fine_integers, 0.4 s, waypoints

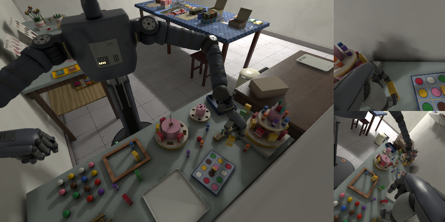R 540 -249 353, 0 0 -100, -21 98 0, 25, tips 15 19 125, 15 74 125, 6 43 74, -10 40 66, -21 39 59. L 600 430 106, 24 -25 -94, -73 -69 0, 15, tips 15 -25 124, 15 -67 125, 7 -44 67, -9 -40 59, -21 -40 53. Base. Camera 876 16 740, -65 22 -73, 38 93 -5
54038,-24931,35292,3272,-31239,21,2477,1504,1899,12458,1525,7423,12549,621,4328,7378,-995,4005,6591,-2147,3940,5937,59985,42955,10599,27191,-11680,4839,1521,1534,-2496,12383,1534,-6658,12468,650,-4376,6662,-943,-4005,5881,-2116,-3984,5331,0,0,0

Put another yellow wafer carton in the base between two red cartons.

54053,-24936,35282,3300,-31218,20,2499,1519,1867,12460,1525,7476,12548,618,4366,7366,-994,3997,6511,-2120,3936,5878,60603,39794,13124,24690,-15264,4476,78,1627,-3733,12100,1703,-5622,12152,652,-4479,6294,-1040,-4175,5587,-2108,-4065,5193,0,0,0
